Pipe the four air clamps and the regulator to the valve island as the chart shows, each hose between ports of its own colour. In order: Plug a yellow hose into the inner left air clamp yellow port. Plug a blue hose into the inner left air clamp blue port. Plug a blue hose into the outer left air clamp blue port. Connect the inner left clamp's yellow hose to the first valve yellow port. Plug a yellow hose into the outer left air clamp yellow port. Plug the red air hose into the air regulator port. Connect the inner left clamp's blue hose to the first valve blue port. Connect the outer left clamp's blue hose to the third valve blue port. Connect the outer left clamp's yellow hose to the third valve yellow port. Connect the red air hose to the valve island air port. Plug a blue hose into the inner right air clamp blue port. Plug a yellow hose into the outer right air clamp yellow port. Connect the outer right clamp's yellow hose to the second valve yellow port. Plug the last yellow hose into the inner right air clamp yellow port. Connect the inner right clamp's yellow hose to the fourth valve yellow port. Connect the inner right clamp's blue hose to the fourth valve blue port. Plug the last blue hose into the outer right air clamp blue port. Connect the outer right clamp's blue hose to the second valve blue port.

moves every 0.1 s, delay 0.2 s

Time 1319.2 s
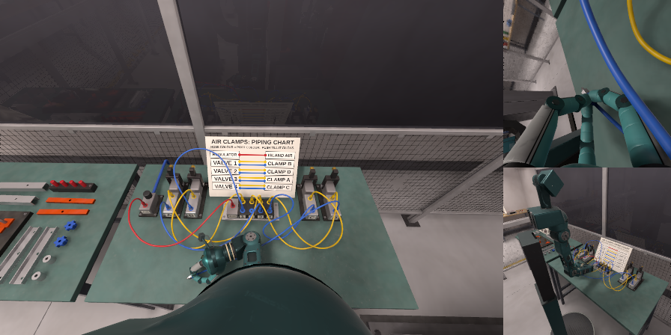C551 R449704288428563472559578522000t500499648i510506650m490506650e503650250 E513551

hold
Rt500521483
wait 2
R500496500
R501491499
R502483496
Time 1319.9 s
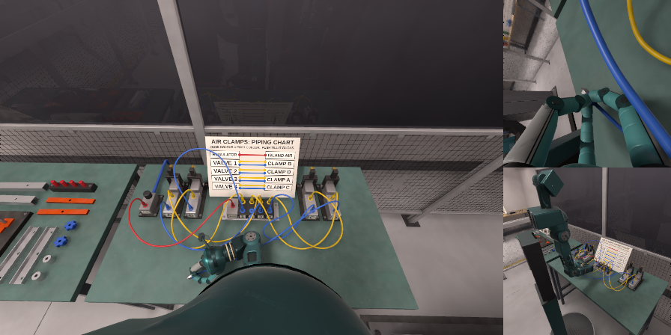C551 R449704288428563472559578522000t500500648i510506650m490506650e503650250 E513551

R502476495t500522483
R502471495
R503467495
R504466496502500499500
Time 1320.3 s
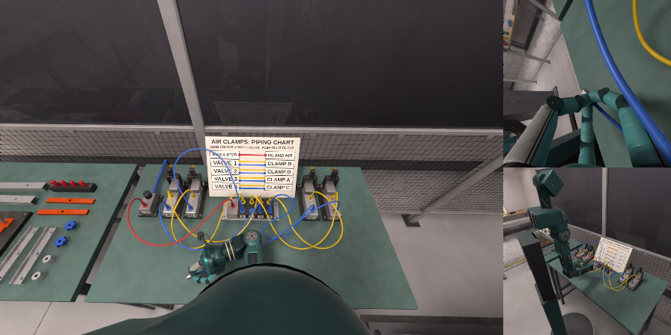C551 R450694287428563472559577522000t500500648i510506650m490506650e503650244 E513551

R505468500504501497500
R507471506509503494500
R509474513515504490500
R511477522520506486500
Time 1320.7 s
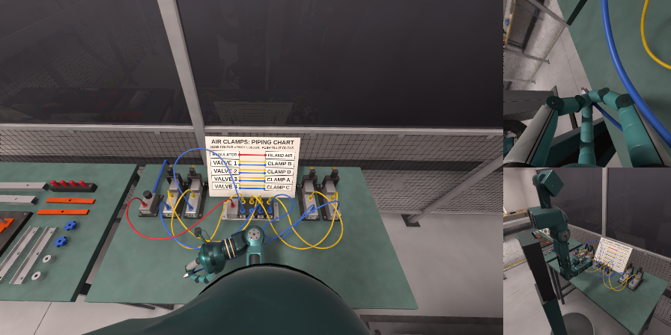C551 R452681286430567476562574525000t500500648i510506650m490506650e503650238 E513551

R513480527524507483500
R516484530526506481500
R519486531526505480500
R522489531526503479500
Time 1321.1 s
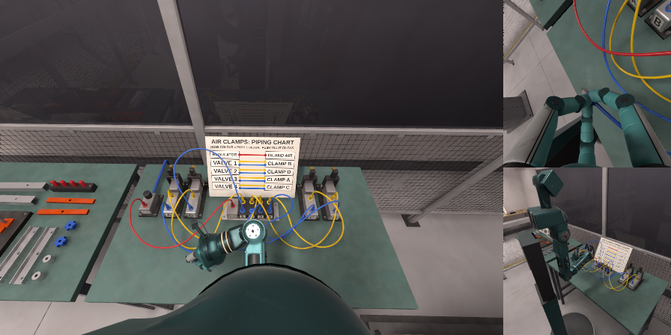C551 R458672297447584506579547539000t500500648i510506650m490506650e504650237 E513551

R524492532525502477500
R526495533523500476500
R529497535522499475500
R530500537520497473500
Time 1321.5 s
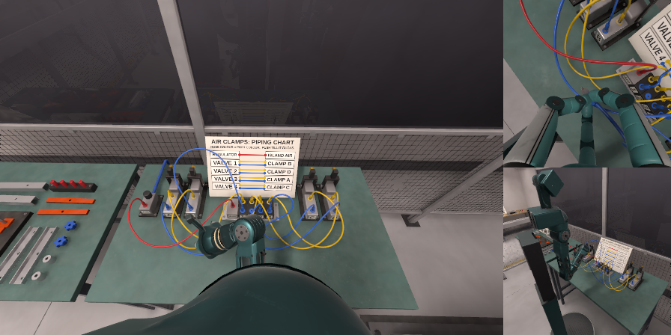C551 R469668312476588541589503545000t500500648i510506650m490506650e504650239 E513551

R530501539517495471500
R530502542514493470500
R529503543510492469500
R526503541506493471500
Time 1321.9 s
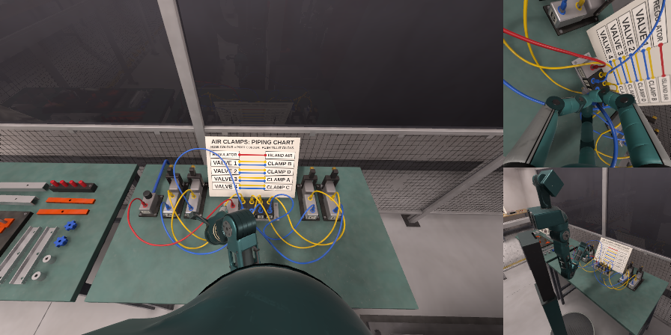C551 R484668331510574566574450544000t500500647i510506650m490506650e503650246 E513551

R522503536503494475500
R517502526501495482500
R511502516500496489500
R505501507500498494500
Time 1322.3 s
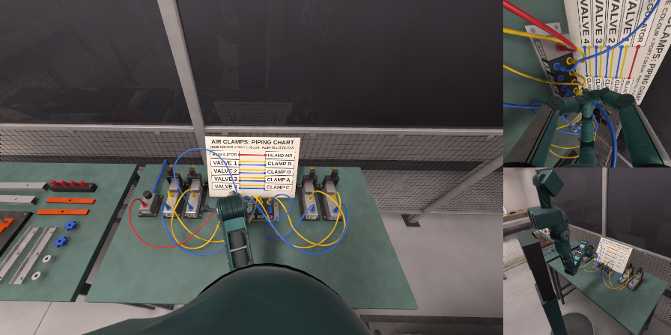C551 R495668346529563572547425547000t500500647i510506650m490506650e500649256 E513551

hold
hold
Ri467481469
R500501500
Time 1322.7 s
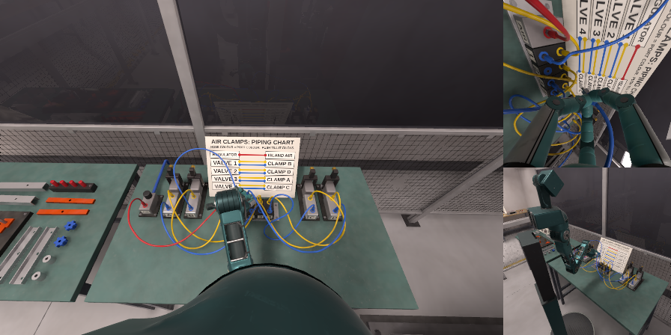C551 R496668349531561573542423547000t500500647i510506650m490506650e500649258 E513551

hold
hold
hold
hold
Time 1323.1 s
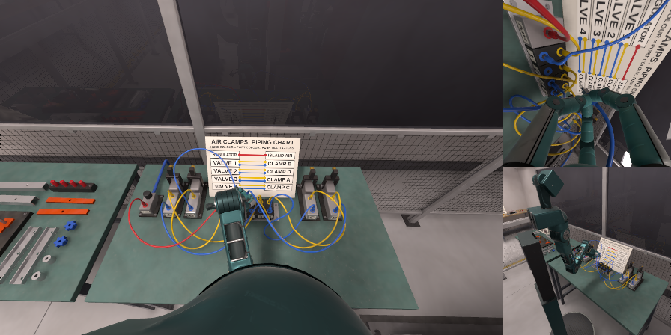C551 R496669349531561573542423547000t500501647i510506650m490506650e500649257 E513551

R500504500498500500500
R500508500496500499500
R500514500493500497500
R500520501490499496500
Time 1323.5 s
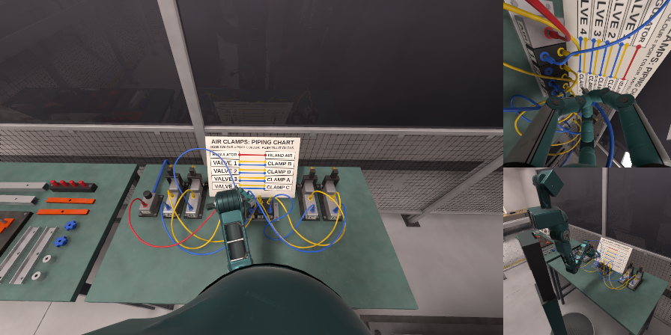C551 R496670349531563572542424549000t500501647i510506650m490506650e500649258 E513551

R500523501489499496500
R500524500490500496500
R500522500493500498500
R500520500495500499500
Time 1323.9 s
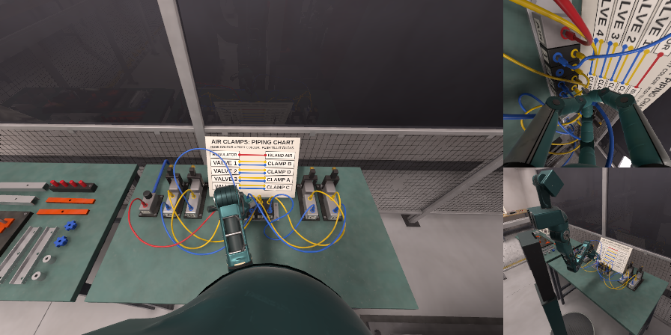C551 R496679348534570562538429560000t500501647i510506650m490506650e498647263 E513551

R501519500
R502517500499500499500
R504514500499500500500
R505511500
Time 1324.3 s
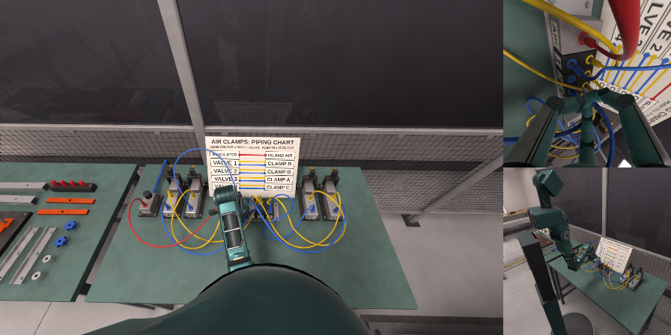C551 R496688348535573558536432564000t500501647i510506650m490506650e498647264 E513551

R506509500
R506507500
R505505500
R504503500
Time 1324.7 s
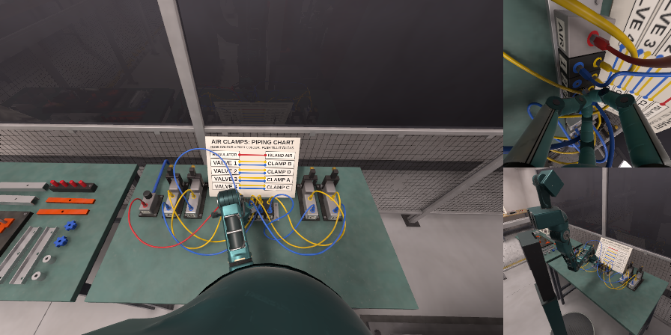C551 R499693349535574557536433564000t500501647i510506650m490506650e499648263 E513551

R502502500
hold
hold
hold
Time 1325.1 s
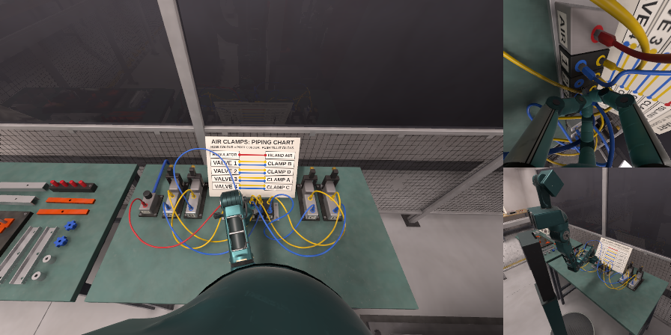C551 R500694349535574557536433564000t500501647i510506650m490506650e499648263 E513551

hold
hold
hold
hold
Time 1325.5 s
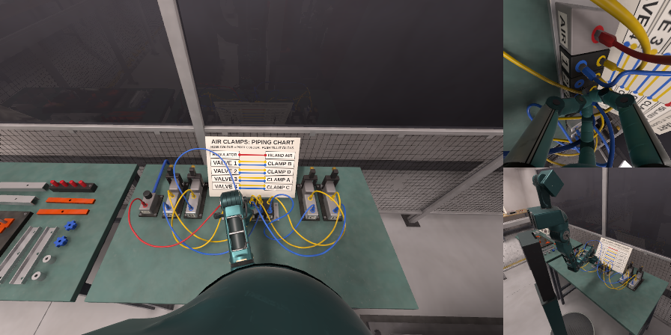C551 R500694349535574557536433564000t500501647i510506650m490506650e499648263 E513551

hold
hold
R500501501
R501503501
R501505501
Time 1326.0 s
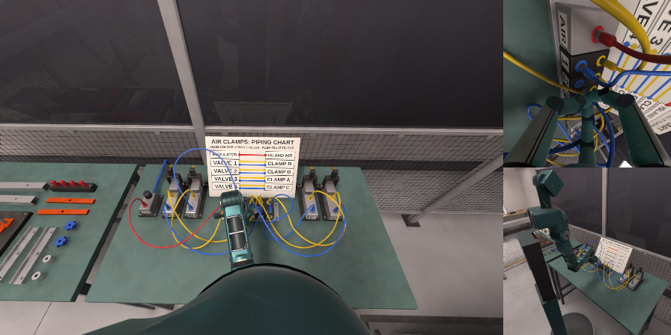C551 R500694349535574557536433564000t500501647i510506650m490506650e499648263 E513551

R500506500
R500507500
R500507500
R501508500
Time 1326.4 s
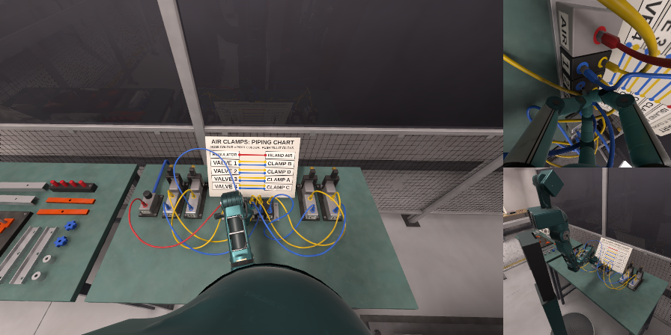C551 R500696349535574558536432564000t500501647i510506650m490506650e499648263 E513551

R501509500
R501509500
R500509500
hold
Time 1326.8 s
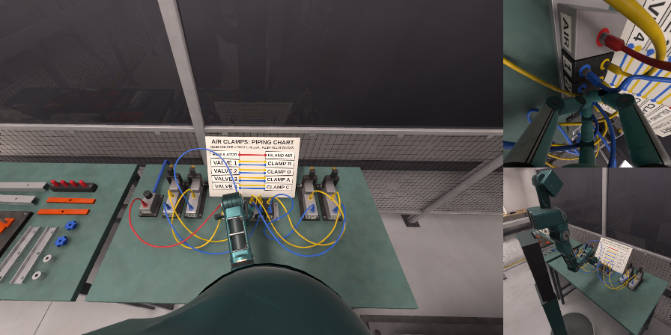C551 R500697350535573558537432563000t500501647i510506650m490506650e499648263 E513551

hold
hold
hold
hold
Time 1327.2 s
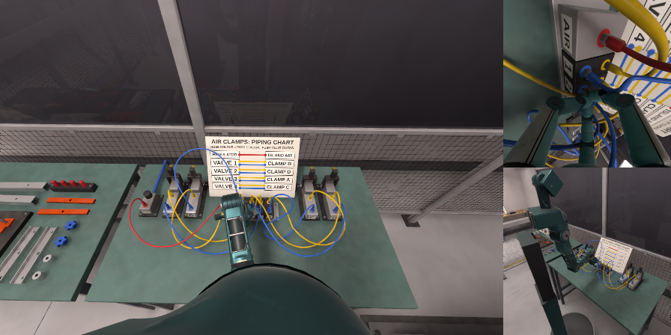C551 R500698350535573559537432563000t500501647i510506650m490506650e499648263 E513551

hold
R501504500t500520484i467481470
R501501500t500512491i474485480m526485480
R501500501497500500500t500494500i492495494m508495494
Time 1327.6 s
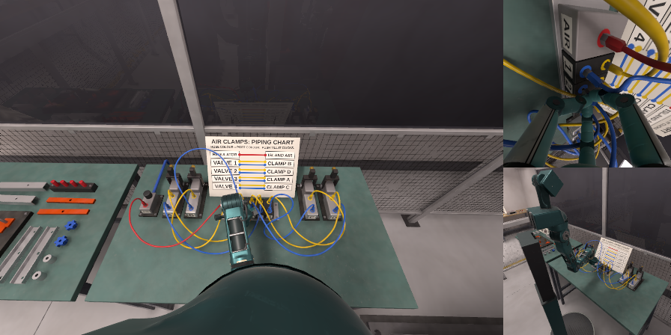C551 R500698350535573559537432563000t500501647i510506650m490506650e499648263 E513551

R502499503497500501500t500481505i505503502m495503502
R503497505496501503500t500481505i508504502m492504502
R503496506496502504500i509505503m491505503
R503496507496501503500i508505502m492504502
